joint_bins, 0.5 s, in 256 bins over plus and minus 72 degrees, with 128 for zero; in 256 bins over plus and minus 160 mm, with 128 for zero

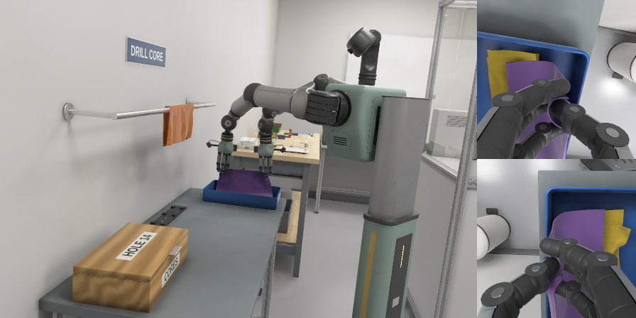R joints 108 -2 -128 80 -60 25 38, 557 -17 128, -3 -8 -100, -68 73 -4, 0, tips 0 -6 145, 23 -6 143, 0 9 150, -23 -3 144. L joints 97 2 -128 43 -65 29 -91, 708 126 124, 6 1 -100, 67 -74 3, 0, tips 0 4 144, 23 3 144, 0 -11 149, -23 7 143. Torso joints 784. Base. Camera -824 1421 534, 73 -66 -17, -66 -75 7

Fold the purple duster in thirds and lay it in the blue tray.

130 128 132 130 126 131 130 0 128 128 128 128 128 128 128 128 128 128 128 128 133 133 131 137 124 127 128 0 128 128 128 128 128 128 128 128 128 128 128 128 128 128 128 128
